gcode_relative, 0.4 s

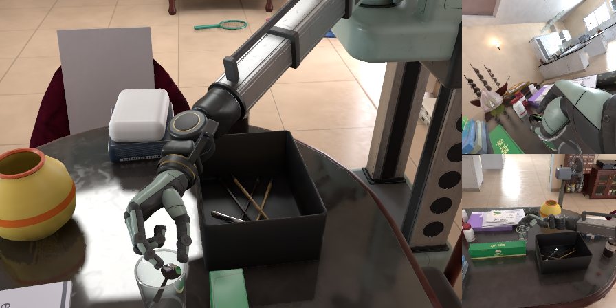R 571 769 128, -29 87 -40, 91 38 17, 9, tips 15 29 124, 15 64 125, 7 43 74, -10 41 66. Camera 525 1231 613, -7 -82 -57, -100 9 0

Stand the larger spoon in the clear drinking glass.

G91 G1 X-18.8 Y-40.8 Z16.1 A-5.0 B-5.1 C4.3 S0.0
M100 (thumb) 0.6 9.2 -2.0
M100 (index) 1.6 -8.2 -2.2
M100 (middle) 0.1 0.1 -3.3
M100 (ring) 0.0 -0.2 -2.4
